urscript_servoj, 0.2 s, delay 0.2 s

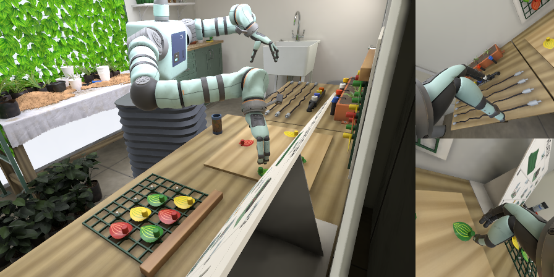R joints 31 68 -22 93 75 -121 136, 483 -527 64, 1 0 -100, 19 -98 1, 26, tips 13 20 104, 20 59 105, 5 59 105. L joints 93 36 -64 111 100 -122 131, 468 -3 224, 0 0 -100, -100 0 0, 81, tips 13 10 103, 18 -89 104, 3 -90 105. Torso joints 260. Camera 500 -1109 412, -24 86 -45, 97 23 -7
servoj([0.5426, 1.1832, -0.3772, 1.6151, 1.3150, -2.1146, 2.3785]) # right
rq_move(173) # right
set_thumb([0.013, 0.020, 0.104]) # right
set_index([0.020, 0.059, 0.105]) # right
set_middle([0.005, 0.059, 0.105]) # right
servoj([1.6246, 0.6284, -1.1106, 1.9328, 1.7529, -2.1364, 2.2871]) # left
rq_move(0) # left
set_thumb([0.013, 0.010, 0.103]) # left
set_index([0.018, -0.089, 0.104]) # left
set_middle([0.003, -0.090, 0.105]) # left
set_torso([0.260])

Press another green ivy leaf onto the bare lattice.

servoj([0.5324, 1.1685, -0.3879, 1.5996, 1.2799, -2.0799, 2.3603]) # right
rq_move(186) # right
set_thumb([0.013, 0.023, 0.104]) # right
set_index([0.020, 0.056, 0.105]) # right
set_middle([0.005, 0.056, 0.105]) # right
servoj([1.6243, 0.6278, -1.1105, 1.9318, 1.7526, -2.1362, 2.2864]) # left
